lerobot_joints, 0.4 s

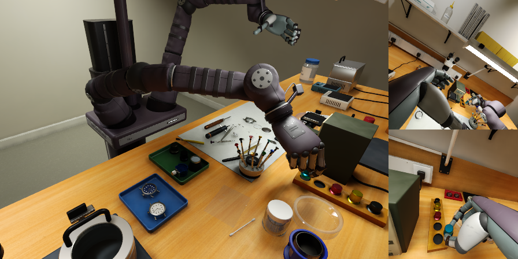R joints -7 64 34 42 -80 52 73, 894 -42 59, 26 26 -93, 90 -42 13, 6, tips 16 26 139, 15 57 140, 7 37 66, -10 36 57, -23 35 52. L joints -6 -8 -13 92 41 41 10, 581 267 314, 37 -87 -34, -92 -39 -2, 114, tips 15 24 137, 21 -109 141, 4 -109 141, -13 -110 136, -28 -111 118. Torso joints 398. Camera 975 -542 418, -59 62 -52, 70 71 4
{"right_j1.pos": -7.0, "right_j2.pos": 64.3, "right_j3.pos": 33.9, "right_j4.pos": 42.1, "right_j5.pos": -80.5, "right_j6.pos": 51.6, "right_j7.pos": 73.0, "right_grip.pos": 5, "right_thumb_x.pos": 15.7, "right_thumb_y.pos": 26.1, "right_thumb_z.pos": 139.3, "right_index_x.pos": 14.9, "right_index_y.pos": 57.4, "right_index_z.pos": 140.3, "right_middle_x.pos": 6.5, "right_middle_y.pos": 37.2, "right_middle_z.pos": 66.0, "right_ring_x.pos": -9.7, "right_ring_y.pos": 36.4, "right_ring_z.pos": 57.4, "right_little_x.pos": -22.7, "right_little_y.pos": 35.3, "right_little_z.pos": 51.5, "left_j1.pos": -5.5, "left_j2.pos": -7.6, "left_j3.pos": -12.8, "left_j4.pos": 91.8, "left_j5.pos": 41.4, "left_j6.pos": 40.9, "left_j7.pos": 9.7, "left_grip.pos": 100, "left_thumb_x.pos": 15.1, "left_thumb_y.pos": 24.4, "left_thumb_z.pos": 137.4, "left_index_x.pos": 21.1, "left_index_y.pos": -109.3, "left_index_z.pos": 140.6, "left_middle_x.pos": 4.0, "left_middle_y.pos": -109.3, "left_middle_z.pos": 140.5, "left_ring_x.pos": -12.6, "left_ring_y.pos": -110.0, "left_ring_z.pos": 135.9, "left_little_x.pos": -28.0, "left_little_y.pos": -111.1, "left_little_z.pos": 118.1, "t1.pos": 398.0}

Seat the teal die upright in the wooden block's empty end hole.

{"right_j1.pos": -9.5, "right_j2.pos": 66.8, "right_j3.pos": 32.3, "right_j4.pos": 40.4, "right_j5.pos": -81.3, "right_j6.pos": 52.9, "right_j7.pos": 73.9, "right_grip.pos": 0, "right_thumb_x.pos": 15.7, "right_thumb_y.pos": 41.1, "right_thumb_z.pos": 135.3, "right_index_x.pos": 16.8, "right_index_y.pos": 42.6, "right_index_z.pos": 134.9, "right_middle_x.pos": 6.6, "right_middle_y.pos": 37.3, "right_middle_z.pos": 65.9, "right_ring_x.pos": -9.7, "right_ring_y.pos": 36.4, "right_ring_z.pos": 57.3, "right_little_x.pos": -22.7, "right_little_y.pos": 35.3, "right_little_z.pos": 51.5, "left_j1.pos": -5.5, "left_j2.pos": -7.6, "left_j3.pos": -12.8, "left_j4.pos": 91.8, "left_j5.pos": 41.4, "left_j6.pos": 40.9, "left_j7.pos": 9.7, "left_grip.pos": 100, "left_thumb_x.pos": 15.0, "left_thumb_y.pos": 24.4, "left_thumb_z.pos": 137.4, "left_index_x.pos": 21.1, "left_index_y.pos": -109.3, "left_index_z.pos": 140.6, "left_middle_x.pos": 4.0, "left_middle_y.pos": -109.3, "left_middle_z.pos": 140.5, "left_ring_x.pos": -12.6, "left_ring_y.pos": -110.0, "left_ring_z.pos": 135.9, "left_little_x.pos": -28.0, "left_little_y.pos": -111.1, "left_little_z.pos": 118.1, "t1.pos": 398.1}
